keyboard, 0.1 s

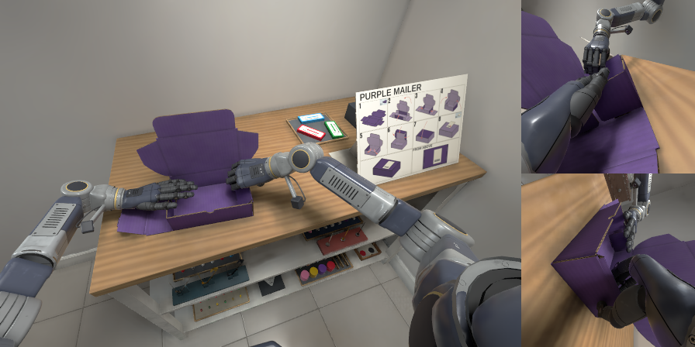R -50 526 459, -25 83 50, -95 -12 -28, 26, tips 16 30 122, 21 71 125, 4 72 124, -12 71 122, -28 73 109. L -259 570 385, 57 82 2, -79 55 -28, 29, tips 57 -103 74, 26 -141 100, 4 -153 102, -18 -145 98, -40 -122 86. Base. Head -13 46. Camera 572, 0 72 69, 100 0 0

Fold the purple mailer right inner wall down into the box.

R> d1 f2 w2 i3 x21 thumb 0 2 -1 index 0 -1 0 middle 0 -1 0 ring 0 -1 0 little 0 -1 0 L> z2 thumb 2 0 -1 little -1 -2 -1
